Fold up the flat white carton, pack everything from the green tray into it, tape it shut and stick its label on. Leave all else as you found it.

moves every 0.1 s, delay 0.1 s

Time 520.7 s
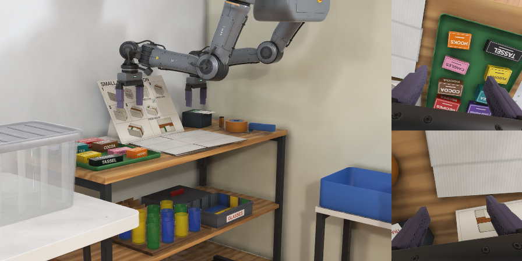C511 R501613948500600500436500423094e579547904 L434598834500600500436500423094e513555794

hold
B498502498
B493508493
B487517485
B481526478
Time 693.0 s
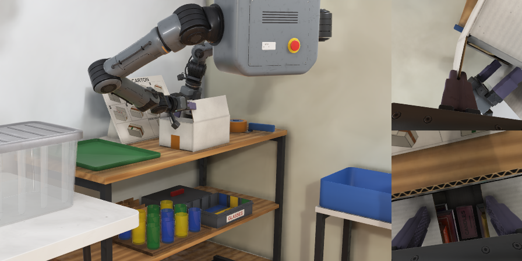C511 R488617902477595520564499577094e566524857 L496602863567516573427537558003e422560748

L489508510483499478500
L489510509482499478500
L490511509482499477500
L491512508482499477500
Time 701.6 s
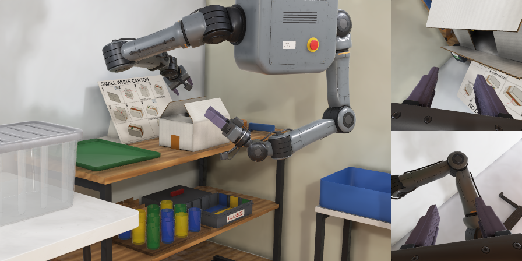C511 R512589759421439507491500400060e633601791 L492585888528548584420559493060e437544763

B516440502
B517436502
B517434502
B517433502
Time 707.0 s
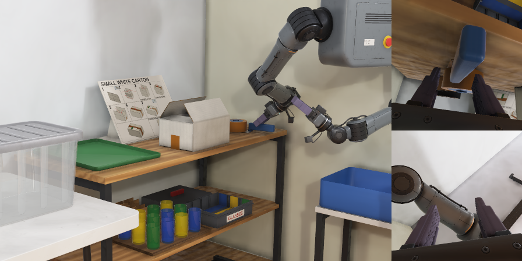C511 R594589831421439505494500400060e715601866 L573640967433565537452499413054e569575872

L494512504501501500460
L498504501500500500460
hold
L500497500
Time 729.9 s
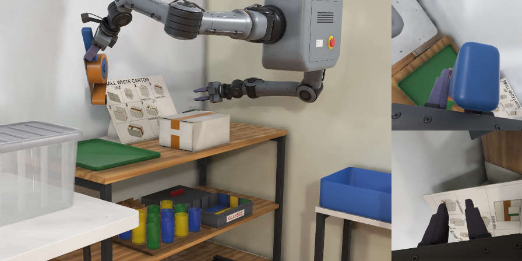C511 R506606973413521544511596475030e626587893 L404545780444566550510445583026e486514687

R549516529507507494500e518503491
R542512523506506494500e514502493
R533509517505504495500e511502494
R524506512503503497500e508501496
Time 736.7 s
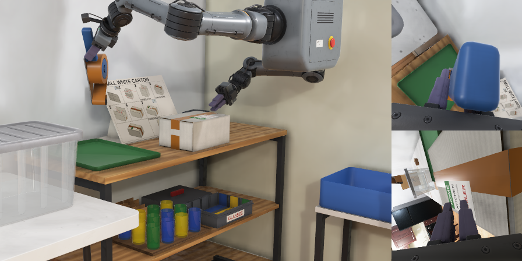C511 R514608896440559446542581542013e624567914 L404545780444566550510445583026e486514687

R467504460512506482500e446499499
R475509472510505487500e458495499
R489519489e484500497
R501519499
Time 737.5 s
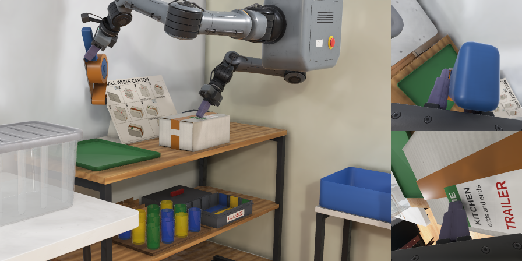C511 R503614882452578461561562549000e609567913 L404545780444566550510445583026e486514687

R518492523
R518503523
R509514511
R500513501
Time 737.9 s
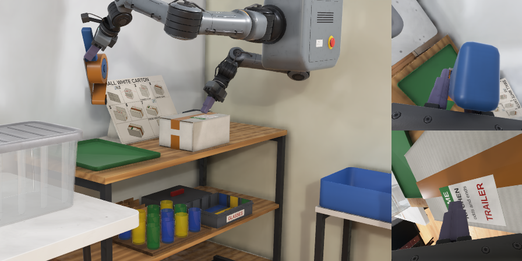C511 R509613889452579461561562549000e615565915 L404545780444566550510445583026e486514687

R499506499
R500497500
R500490500
R507487509
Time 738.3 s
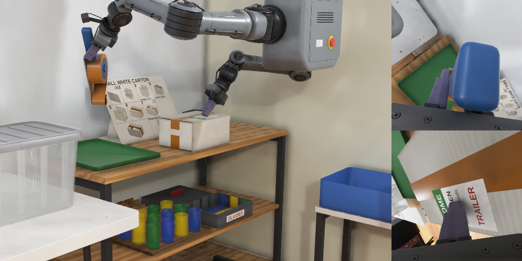C511 R509614889452578461561562549000e615565916 L404545780444566550510445583026e486514687

R518492524
R519503524
R510514511
R501514501
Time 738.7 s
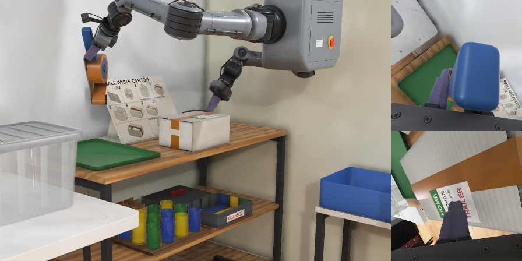C511 R515613897452579461561562549000e621563917 L404545780444566550510445583026e486514687

hold
R499497500
R499490500500500500540
R510477497
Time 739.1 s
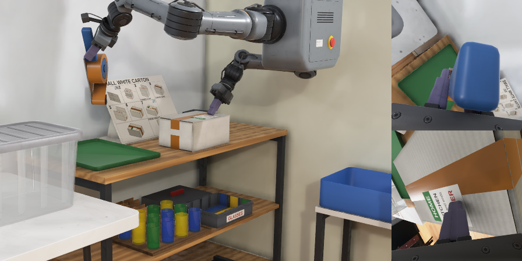C511 R515614897452578461561562549000e621562918 L404545780444566550510445583026e486514687

R528466492499501502500
R537472482496502506500
R534488468493504511500e563488493
R525499456491505514500
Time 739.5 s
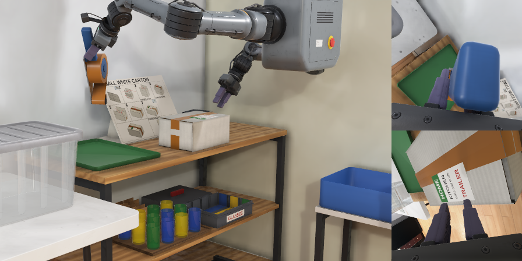C511 R527603891446573460558568545039e641557918 L404545780444566550510445583026e486514687

R514503447490505516500
R500506444490505515500 L501504505504497499500
R485510446492504512500 L503518518513489497500
R474512448494503509500 L505529528520483495500
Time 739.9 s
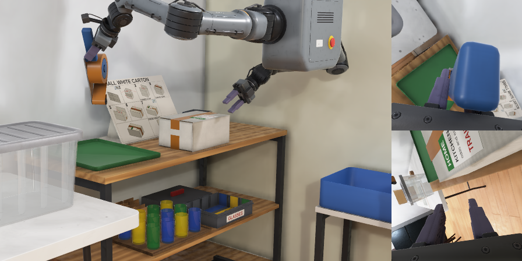C511 R531605868429554455544584531040e654563908 L404547781443564551506441581026e487514687

R470512449495503508500 L507533532522481494500
R469512449496503507500 L508533532522481494500
R470512449496502507500 L508534531522481494500
R470512449495502507500 L507534532523481493500
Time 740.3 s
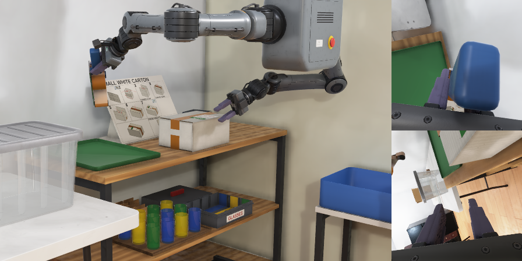C511 R518610845421542455535591523040e645583893 L407562795432552551480419556026e483518691

R470513449495503507500 L507534532523481493500
R470513449496503508500 L506528526519484495500
R470512449496503508500 L504515514510492498500
R470512449495503507500
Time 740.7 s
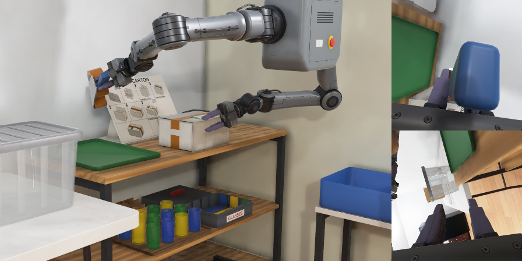C511 R505616823415529455525596515040e635596873 L409575807423544546462410523026e476523700

R470512449495502507500
R475511457497502506500
R487506478
R497502495500500501500 L501499501
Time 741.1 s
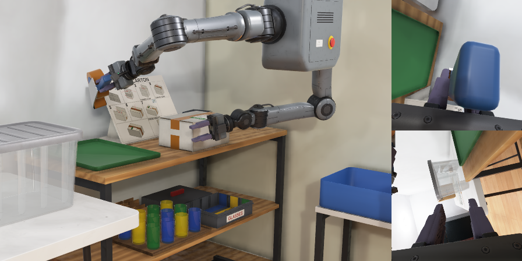C511 R493620803412518457516598508040e626600858 L409575807423544546462410523026e476523700

hold
hold
hold
hold
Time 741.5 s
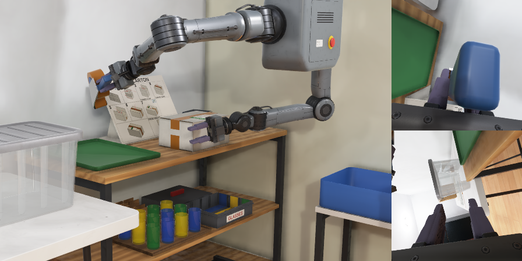C511 R493620803412518457516598508040e626600858 L410576807423544546462410523026e476523700

L499498501
L499497501
L499497501502500501500
hold
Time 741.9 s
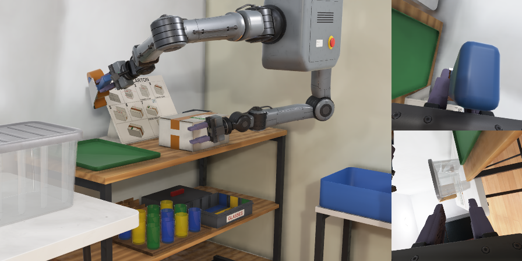C511 R493620803412518457516598508040e626600858 L409575808423544546462410523026e476523700

hold
hold
B499496495
B497488484
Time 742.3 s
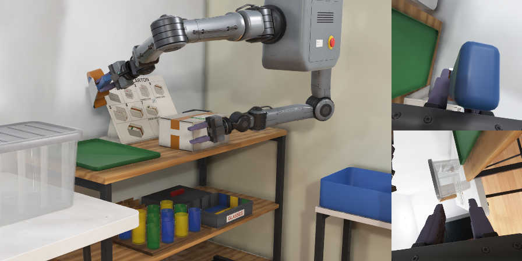C511 R493620803412518457516598508040e627600858 L409575808423544546463410523026e476523701

B494478471
B491468460
B488459449
B486453440
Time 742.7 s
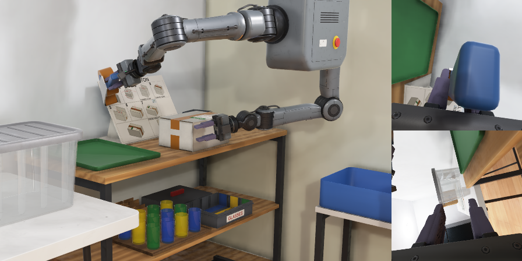C511 R504620819408518466517598507040e645600862 L421575833428544554465410526026e477523723

B485448434
B483445429
B482443426
B482443426
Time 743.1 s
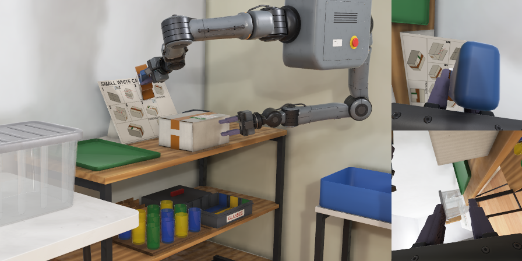C511 R532620851403518486518598503040e680600862 L454575881441544568471410533026e486523763

B483444429
B484448433
B486453439
B488460448
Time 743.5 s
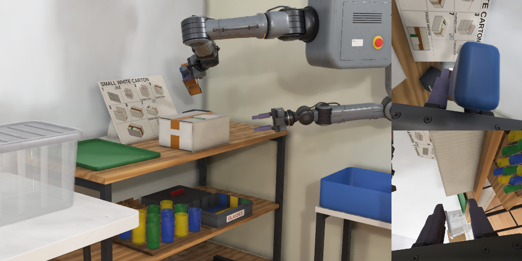C511 R568620876402518507518598499040e714600856 L498575923457544579479410538026e503523799

B491468459
B494477470
L498497499501500501500 B496486482
hold
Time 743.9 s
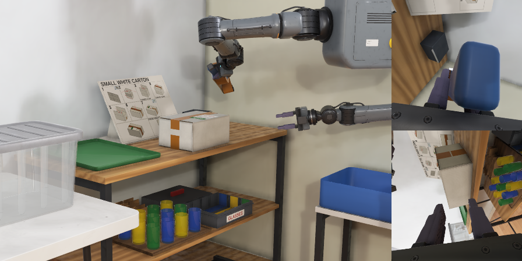C511 R590620886403518519518598497040e729600850 L526575940466544583484410541026e514523815

L498498500
hold
L500498501501500499500
hold
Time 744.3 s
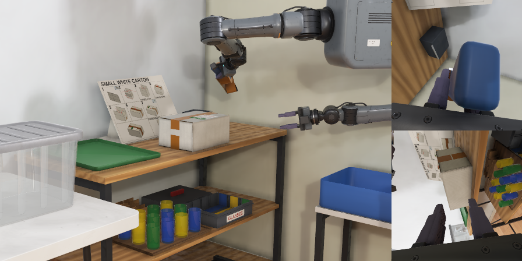C511 R589620886403518519518598497040e729600850 L525575940466544583484410541026e514523815

hold
hold
L500500500
R500503500 L500502500
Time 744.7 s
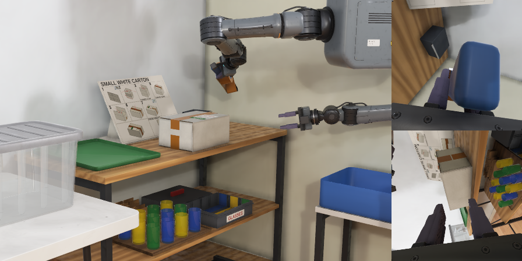C511 R590620886403518519518598497040e729600850 L526575941466544583484410541026e514523815

R500505500e500505500 L500503500e500504500
L500501500e501504500
Le501503499
hold
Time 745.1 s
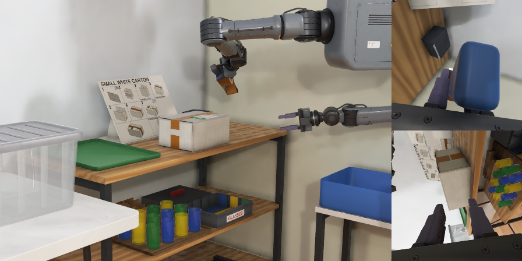C511 R590622886403518519518598497040e729601850 L526576940466544583484410541026e514524815

hold
L500499501
L501500501502499499500
L509510507506491492500
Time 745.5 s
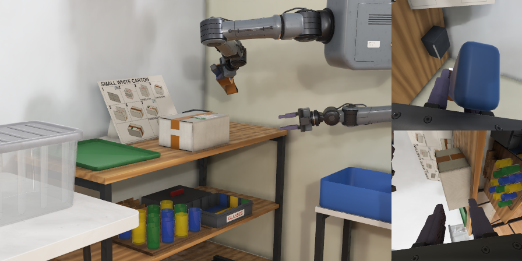C511 R590622886404518519518598497040e729601850 L526577941466544583483410541026e514525815

L520523515512481483500
L528531518514476479500
L529533518515475478500
L528533518515475478500e522534547
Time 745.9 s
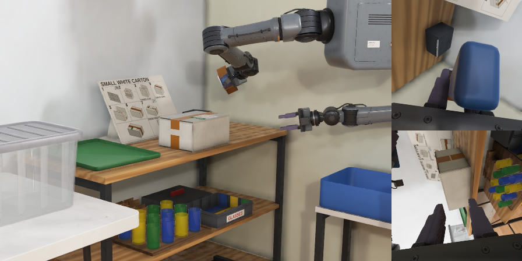C511 R590622886404518519518598497040e729601850 L536589948450540577448415511026e519536833

L528533517515476478500e527536543
L528532518515476478500e531537538
L529534517515476478500
L529533518515476479500
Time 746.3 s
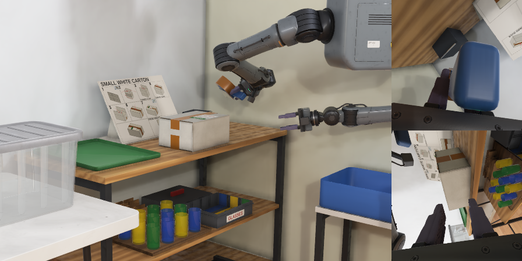C511 R590622886404518519518598497040e729601850 L548605955437545563427439470026e533554850

L529533517515475479500
L530534517515475479500
L531534518515476479500
L530533518515476480500
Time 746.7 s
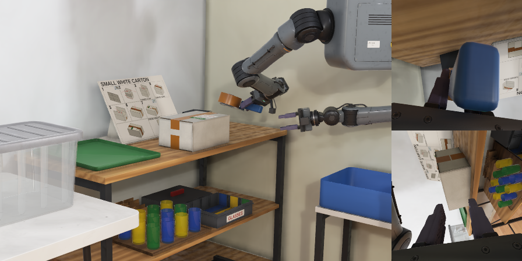C511 R590622886404518519518598497040e729601850 L562621963432556547432475431026e555570862

L529533518515476481500
L522533513511483486500
L512532507506492493500
L503529503503498499500
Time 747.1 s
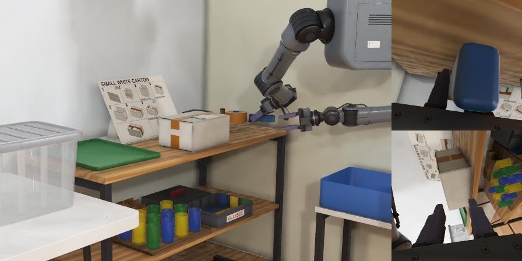C511 R590622886404518519518598497040e729601850 L571636968434565538451501413026e576577867

L499526502500500502524
L499516502
R500500501
hold
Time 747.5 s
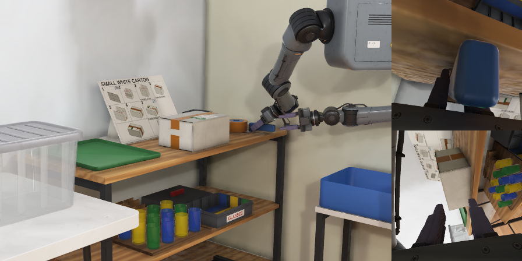C511 R590622886404518519518598497040e729601850 L571644968433564537451500413026e582578868

hold
hold
hold
hold
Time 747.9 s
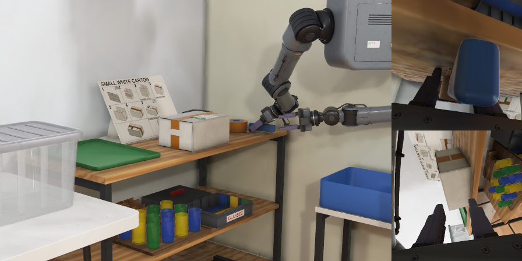C511 R590622886403518519518598497040e729601850 L571644968433564538451500413050e582578868

L500499500
L508485496
L517466490500500499520
L520457488499500498500
L519455489497500496500
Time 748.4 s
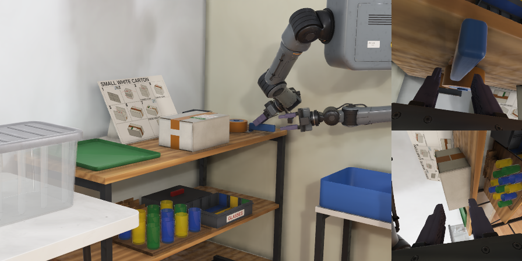C511 R590622886403518519518598497040e729601850 L577631965434565538451500413050e575576867

L517453491496500494500
L516452491496500493500
L515452491496500493500
L515454492496499494500
